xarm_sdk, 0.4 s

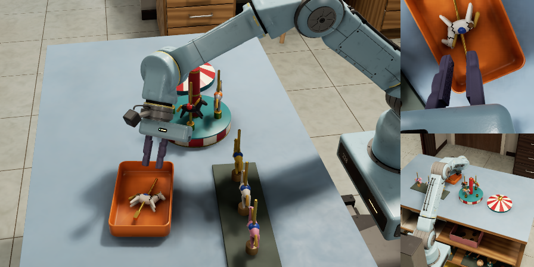R 718 109 893, 27 54 -79, 90 -45 0, 18. Camera 749 939 1622, -13 -77 -62, -99 17 0
arm.set_servo_cartesian([718.1, 108.5, 893.5, 179.8, -37.5, 63.7])
arm.set_gripper_position(213)

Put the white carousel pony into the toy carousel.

arm.set_servo_cartesian([682.6, 128.1, 939.2, 168.7, -28.1, 87.5])
